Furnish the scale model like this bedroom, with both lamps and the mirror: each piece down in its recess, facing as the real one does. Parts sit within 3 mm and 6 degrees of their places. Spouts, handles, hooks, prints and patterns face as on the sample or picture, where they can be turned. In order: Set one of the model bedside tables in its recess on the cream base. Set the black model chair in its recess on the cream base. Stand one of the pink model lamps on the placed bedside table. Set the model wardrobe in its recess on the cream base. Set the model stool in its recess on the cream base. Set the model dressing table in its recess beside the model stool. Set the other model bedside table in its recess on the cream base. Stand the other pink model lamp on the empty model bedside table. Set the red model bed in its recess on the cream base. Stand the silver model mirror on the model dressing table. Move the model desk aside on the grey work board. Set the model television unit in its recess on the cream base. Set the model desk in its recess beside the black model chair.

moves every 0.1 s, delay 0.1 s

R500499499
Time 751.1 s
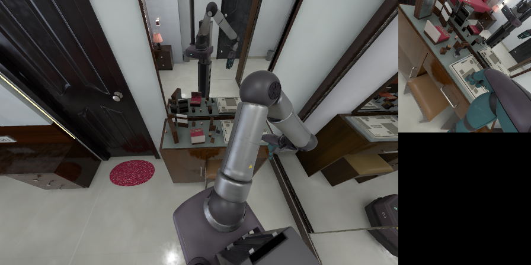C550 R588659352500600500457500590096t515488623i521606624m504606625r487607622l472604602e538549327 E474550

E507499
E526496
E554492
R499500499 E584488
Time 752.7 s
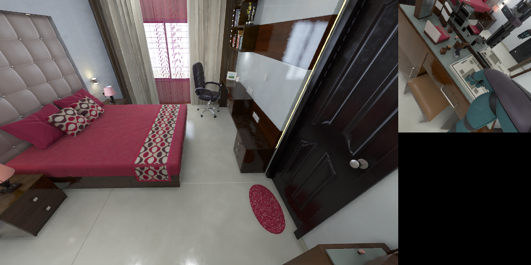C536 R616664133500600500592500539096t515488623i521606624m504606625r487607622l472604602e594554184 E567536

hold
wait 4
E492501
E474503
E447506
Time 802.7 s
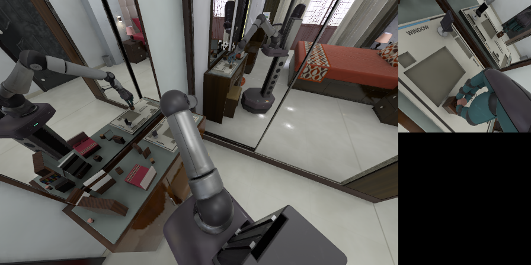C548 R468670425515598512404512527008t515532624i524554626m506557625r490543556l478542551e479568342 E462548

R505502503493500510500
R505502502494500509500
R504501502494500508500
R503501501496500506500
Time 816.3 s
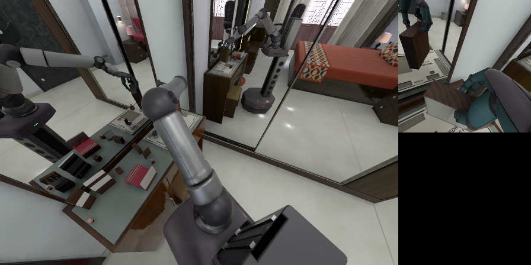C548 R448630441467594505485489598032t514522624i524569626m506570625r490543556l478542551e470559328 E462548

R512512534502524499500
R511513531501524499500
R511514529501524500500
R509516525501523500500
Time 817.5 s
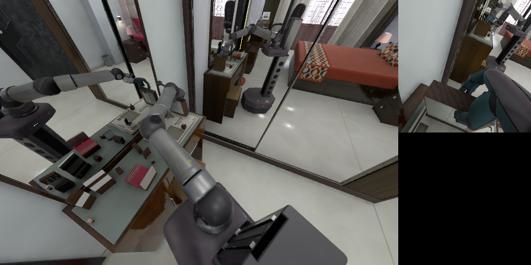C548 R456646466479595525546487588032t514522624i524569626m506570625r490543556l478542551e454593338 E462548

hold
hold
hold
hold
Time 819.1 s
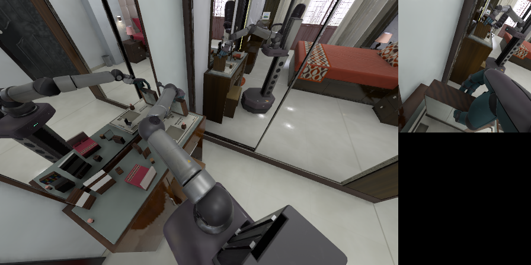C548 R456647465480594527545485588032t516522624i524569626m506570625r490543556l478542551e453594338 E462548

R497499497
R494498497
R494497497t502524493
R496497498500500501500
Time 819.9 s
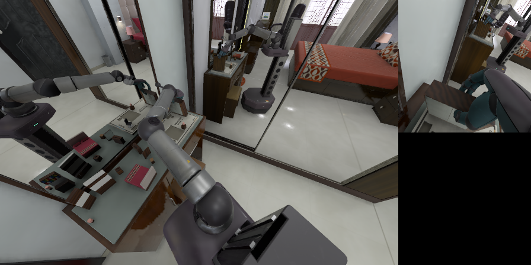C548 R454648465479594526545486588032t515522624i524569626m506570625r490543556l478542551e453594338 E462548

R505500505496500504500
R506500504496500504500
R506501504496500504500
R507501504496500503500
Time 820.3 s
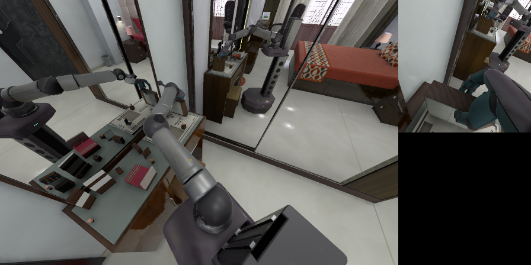C548 R455649467475594522546492589032t515522624i524569626m506570625r490543556l478542551e457595341 E462548

R506500504496499503500
R506500504497500503500
R506500503497500503500
R506499503497500503500
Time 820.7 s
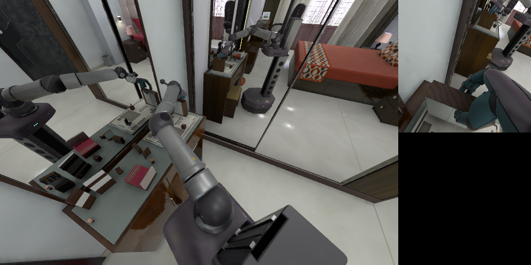C548 R457650469472594517546497589032t514522624i524569626m506570625r490543556l478542551e462595345 E462548

hold
R503498500
hold
hold
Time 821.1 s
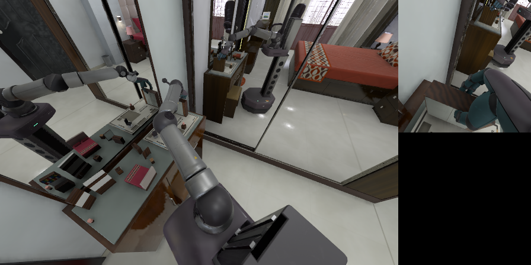C548 R458650470469594515546501589032t514522624i524569626m506570625r490543556l478542551e464595347 E462548

hold
R501498499t502516496i499492498m500493497
Rt500504500i500498500m500498500
Rt500498500i500502500m500501500
R500497499t500497500i500504500m500503500
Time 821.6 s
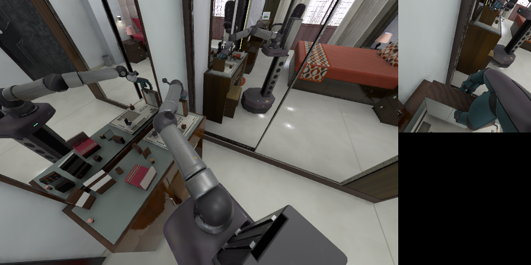C548 R458650470469594515546501589034t514521624i524570626m506571626r490543556l478542551e464595347 E462548

Rt501494500i500508500m500506500r500499501l500500501
R501498499t501492499i500510499m500510499r500498503l501498503
R502495499500500499500t501495500i500506500m500507500r500497505l501497504
R503490499m500503500r500498506l501499503
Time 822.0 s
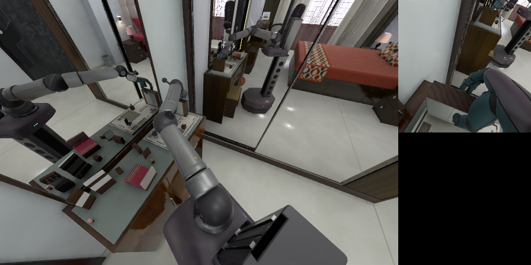C548 R458650470469594515546501589050t515514624i524579626m506579625r490542558l478541553e465595347 E462548

R502484496500501498500t500501500i499499500l500500502
R501480491499503497500t500507500i499494499m500495500r500500505l501499505e493496494
R498482481498504495500t500506500m500495500r500500504e482494486
R494486470497504494500i500495500m500495500
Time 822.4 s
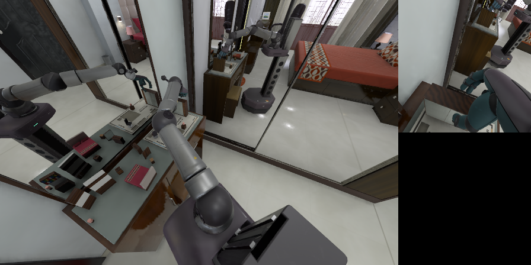C548 R459645468472595515547500588045t515517624i523577625m506578626r490540564l479539558e464594346 E462548

R490493459496505493500t500501500i500499500m500499500
R487498451496506492500t501509499i500496500m500496499r500500499l500501499
R485504444495507491500t500503500i500498500m500497500r500500499l500501500
R483509439495507491500t501512498i500493499m500493498r500500498l500501498
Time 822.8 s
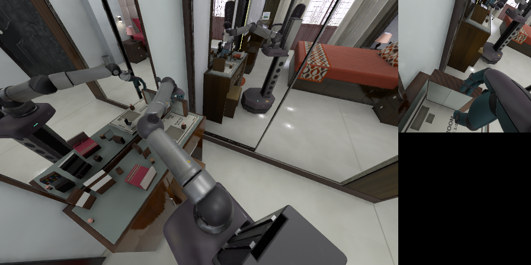C548 R456643455481597512553499585035t515523624i523573625m506573625r490540566l479539559e453590336 E462548

R481513436494508491500t499497500i500501500m501500500r500500501l500500501e460506449
R480516434493508490500r500500501e463511449
R480518434492508490500t499493501m500503501e467516450
R480519434492508490500e472515453
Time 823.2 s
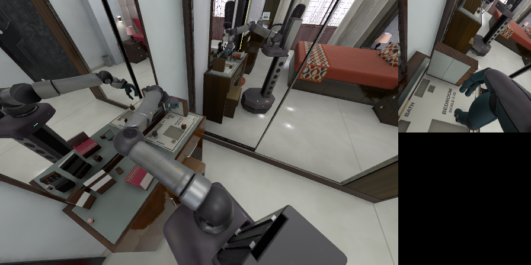C548 R450647433492599507560499580034t515523624i523572625m507572625r490540566l478539559e440590319 E462548

R481521435492509490500e476517455
R480522436492509490500e480517457
R480523436491509491500e483518459
R480524436491509491500e486517461
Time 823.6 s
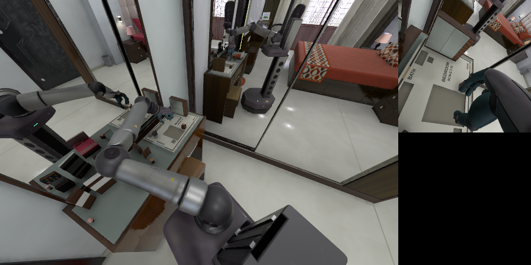C548 R443654411504600498568499574037t515521624i523573625m506573625r490540566l478539560e431595303 E462548

R480525436491508492500e488517462
R480525437491508492500e490519464
R480525437491508493500
R481525438491507493500
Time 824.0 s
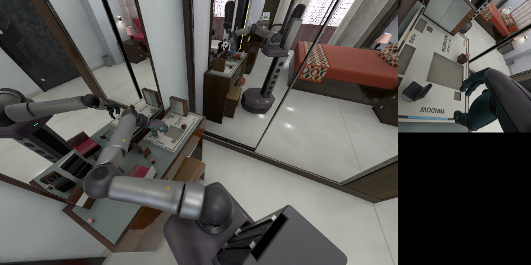C548 R436663389512599488574499567037t515521624i523573625m506573625r490540566l478539560e426601289 E462548

R481525440492507494500
R482524443493506495500
R484521449494505495500
R486519456494504496500e499511480
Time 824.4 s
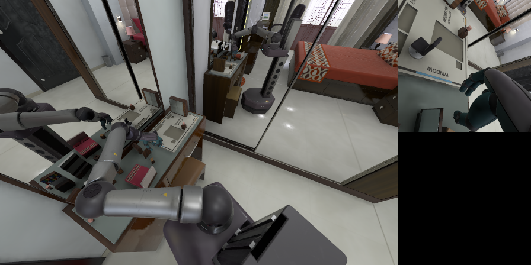C548 R429671369518596478579499561037t515521624i523573625m506573625r490540566l478539560e425605278 E462548

R489514466495504497500
R492511475
R496506486
R499502493
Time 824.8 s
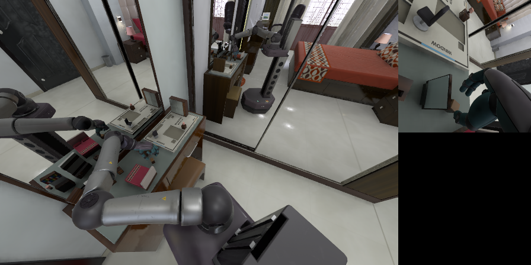C548 R426676357520594473582499558037t515521624i523573625m506573625r490540566l478539560e425608272 E462548

hold
hold
R501499500
hold
hold
hold
R501499501
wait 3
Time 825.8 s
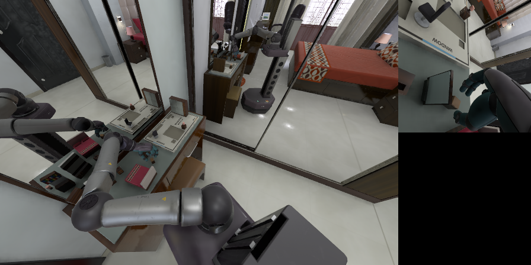C548 R425676357520594473582499558037t515521624i523573625m506573625r490540566l478539560e425608271 E462548

R502504499
R502509499499500500500
R502513499
R501513500t500505500i500496500m500495500
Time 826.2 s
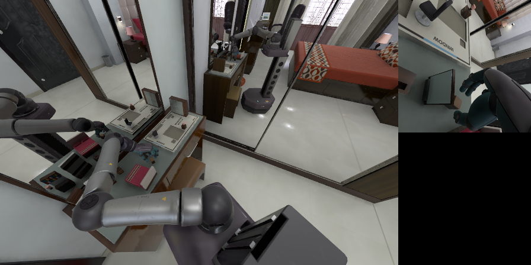C548 R425678356520594472582500558037t515521624i523573625m506573625r490540566l478539560e424608271 E462548

R501511500
R501508499t500505500i500496500m500495500
Rt500504500i500496500m500495500
R501503500t500504500i500496500m500495500
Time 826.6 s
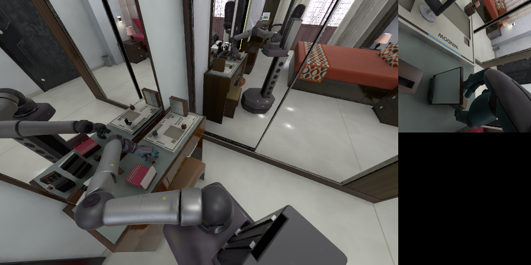C548 R425682356520594472582500558027t515526624i523569625m506567625r490540566l478539560e424610272 E462548

Rt500504500i500496500m500495500
Rt500504500i500496500m500495500
R501500500t500504500i500496500m500495500
Rt500499500i500496500m501500500
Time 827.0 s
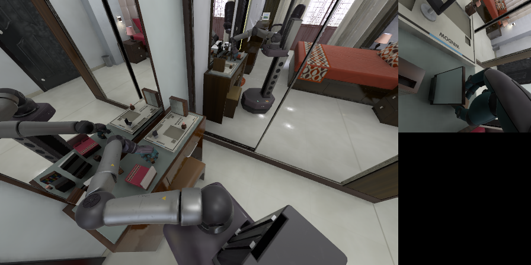C548 R425683356520594472582500558018t515529624i523564625m506562626r490540566l478539560e424611272 E462548

Ri500495500m500501500
R501499499t500504499i500499500m500497499
R502496499t501511497i500498499m499494498r500500498l501500498
R502491499t502516496i499496498m500492497r500500497
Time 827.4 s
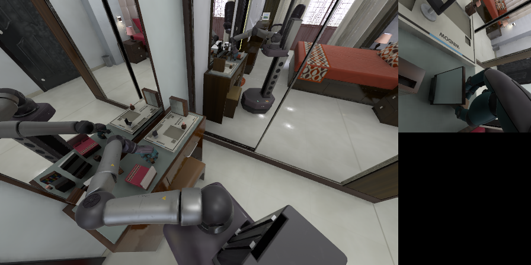C548 R425683356520594472582500558017t515529624i524561626m506561626r490540566l478539560e424611272 E462548

R502484500t502516496i499494498l501500497
R501480500m500492497r500500497e501493497
R501483500t501514496r500500497l501500497
Rr500500497
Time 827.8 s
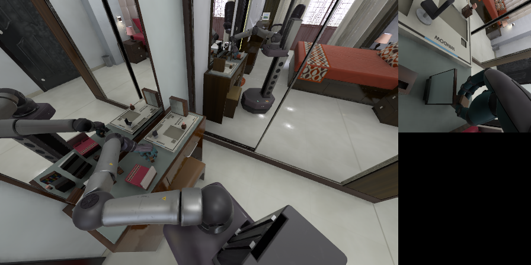C548 R425678356520594472582500558015t515531624i524562625m507561626r490540562l479539556e424608272 E462548

Rr500500497l500500498
Rr500500497l500500498
hold
Rr500501498l500501498
R502498502500498500500
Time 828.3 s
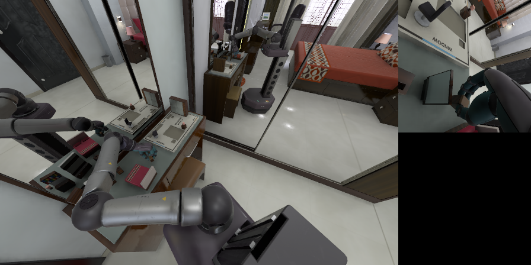C548 R425676356520594472582500558015t515531624i524562625m507561626r490540559l479539553e425608271 E462548

R503496505500495500500
R504494510499491501500r499501499l500501499
R505494515499487501500
R506494520499484500500
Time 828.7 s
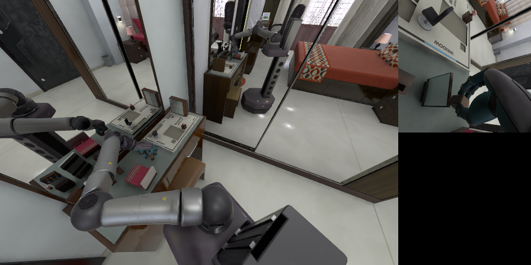C548 R426675359522594473578500563015t515531624i524562625m507561626r490541557l478541552e425607271 E462548

R507494524499481500500r500501499l500501499
R508493529499478500500
R509493532498476500500e501492507
R510493536498476500500e501492511
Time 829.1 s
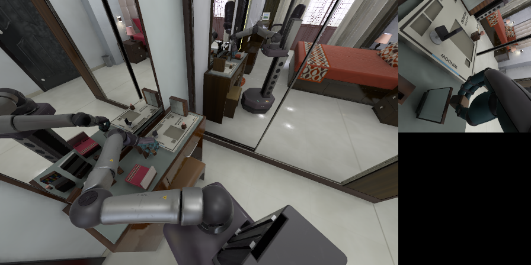C548 R428673367527593477561502579015t515531624i524562625m507561626r490542556l478542551e425605273 E462548

R511493538498476500500e501492515
R510492541498476500500e502488519
R510492542499476499500
R511492544499476499500
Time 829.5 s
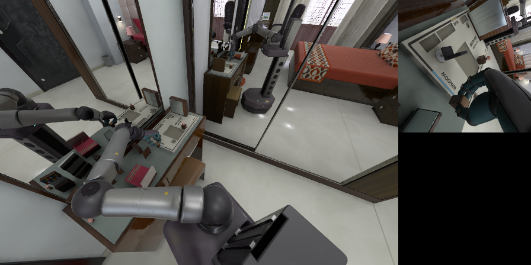C548 R431671381534593483537504593015t515531624i524562625m507561626r490542556l478542551e425601278 E462548

R510492545499476499500
R510491546498475499500
R509491547498475499500
R509491548499475499500
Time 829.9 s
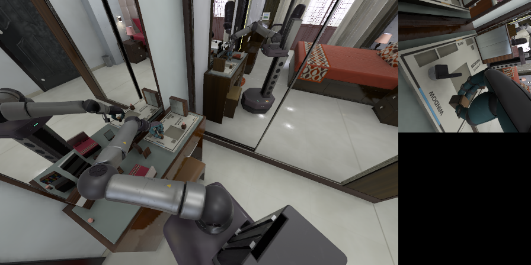C548 R435668396539592491509506599015t515531624i524562625m507561626r490542556l478542551e427595287 E462548

R508491549499476498500
R508492548499476498500
R507493548499476498500
R507494547499475499500
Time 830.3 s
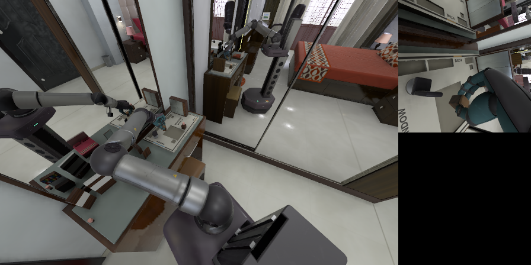C548 R437666413543590501480509598015t515531624i524562625m507561626r490542556l478542551e432588301 E462548

R507495547500475499500e527486546
R507497546500475498500e530489546
R506499544500476498500e532492546
R506501542500476498500e535494546
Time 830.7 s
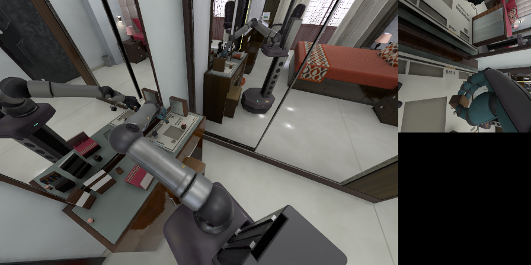C548 R439665430543589512453511588015t515531624i524562625m507561626r490542556l478542551e441583317 E462548

R506502541500476498500e538497545
R506504538500475498500e539502544
R505507536500475499500
R505510532501476499500
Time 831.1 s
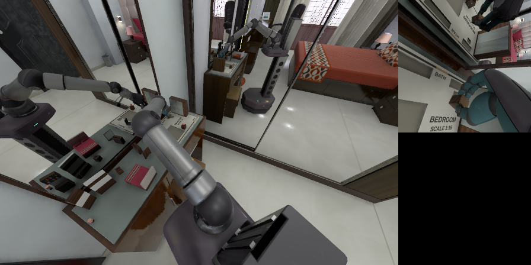C548 R440666444541588524431513571015t515531624i524562625m507561626r490542556l478542551e453581332 E462548

R505514529501477499500
R504517525501480499500
R504520520501482499500
R503519515501486500500
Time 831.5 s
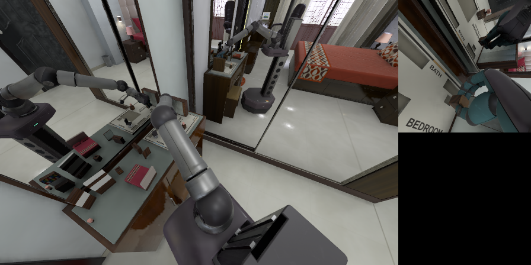C548 R441671454535587534415514551015t515531624i524562625m507561626r490542556l478542551e466585344 E462548

R502515509500491500500
R501510504500495500500
hold
hold
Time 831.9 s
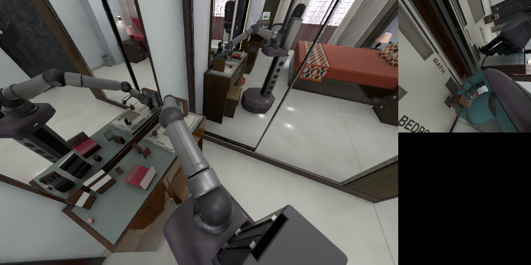C548 R441676458531587538410514541015t515531624i524562625m507561626r490542556l478542551e471591350 E462548

Rt500513496m499491496r500501500
hold
hold
hold
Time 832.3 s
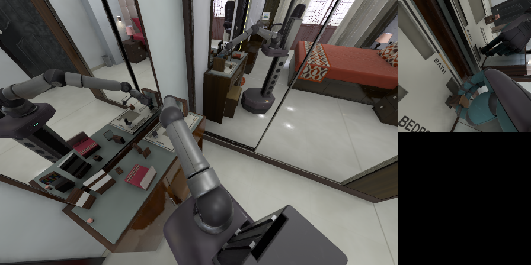C548 R441676458531587538410514541015t515531624i524562625m506561625r490543556l478542551e472592350 E462548

hold
R500499499
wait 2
R501499498499500500500
R501499498498501500500
R501500498497502500500
R501502498
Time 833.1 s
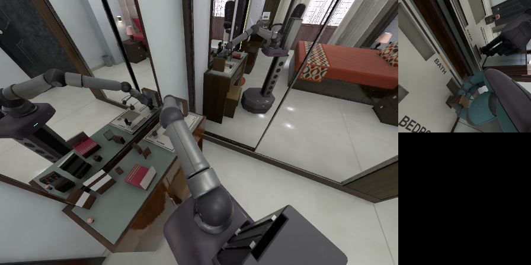C548 R441676457532587537410515541015t515531624i524562625m506561625r490543556l478542551e471592350 E462548

R501503499
R501504499
R500503499
R499501498
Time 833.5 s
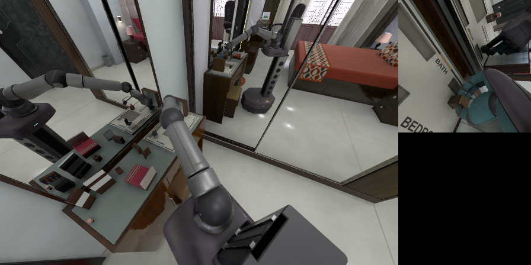C548 R441677457532588535411516542015t515531624i524562625m506561625r490543556l478542551e471593351 E462548

R499500498500500501500
R500499499499500503500
R502500500498500506500
R504501500497500509500
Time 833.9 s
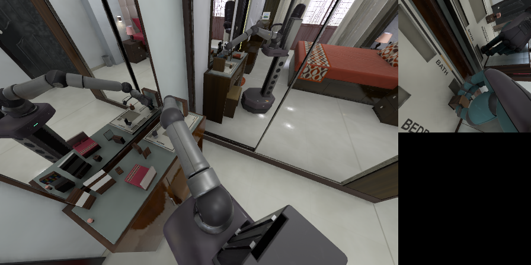C548 R441678457530589535410514542015t515531624i524561625m506561625r490543556l478542551e471593351 E462548

R505502501497500511500
R505502500496500511500
R505502500496500511500
R505502500497500509500
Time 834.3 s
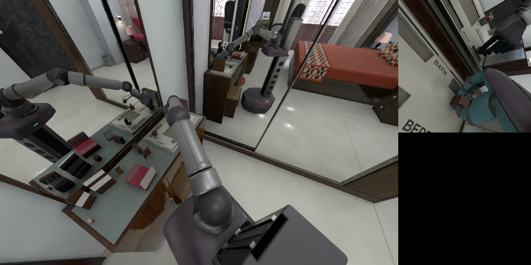C548 R442679457520593531409505542015t514531624i524561625m506561625r490543556l478542551e477593354 E462548

R504502500498500507500
hold
hold
hold
